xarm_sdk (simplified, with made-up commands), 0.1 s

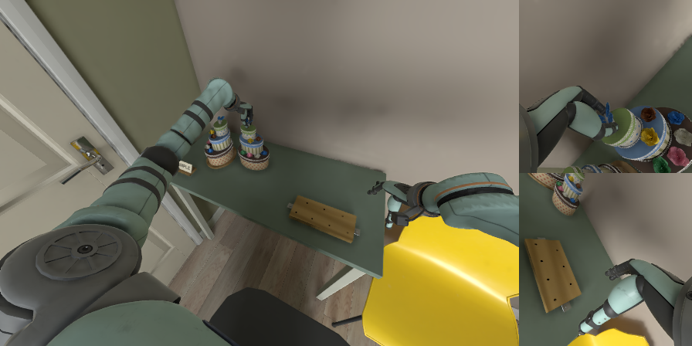R 471 -114 174, 1 0 -100, 90 43 1, 81, tips 13 -11 103, 18 88 105, 3 89 106. L 668 387 189, 5 -5 -100, -99 9 -6, 4, tips 14 -27 104, 13 -49 105, 6 -37 55. Base. Head 27 42. Camera 127 39 581, 59 34 -74, 45 -89 -5
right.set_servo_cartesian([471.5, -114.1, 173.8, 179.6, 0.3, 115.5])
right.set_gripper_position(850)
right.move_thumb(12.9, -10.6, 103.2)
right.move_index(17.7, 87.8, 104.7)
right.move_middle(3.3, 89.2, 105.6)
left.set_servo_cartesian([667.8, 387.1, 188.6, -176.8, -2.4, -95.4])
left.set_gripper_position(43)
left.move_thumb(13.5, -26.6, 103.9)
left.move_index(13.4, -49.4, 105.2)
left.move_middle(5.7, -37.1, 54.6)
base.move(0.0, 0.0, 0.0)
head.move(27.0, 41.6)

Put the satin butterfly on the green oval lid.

right.set_servo_cartesian([471.5, -114.0, 173.7, 179.6, 0.2, 115.5])
right.move_thumb(12.9, -10.6, 103.3)
right.move_index(17.7, 88.4, 104.7)
right.move_middle(3.3, 89.3, 105.6)
left.set_servo_cartesian([668.3, 387.3, 184.7, -176.8, -2.3, -95.4])
left.set_gripper_position(0)
left.move_thumb(13.5, -27.6, 104.0)
left.move_index(13.4, -47.4, 105.1)
left.move_middle(5.7, -37.1, 54.9)
base.move(-0.1, -0.1, 0.0)
head.move(26.9, 41.7)
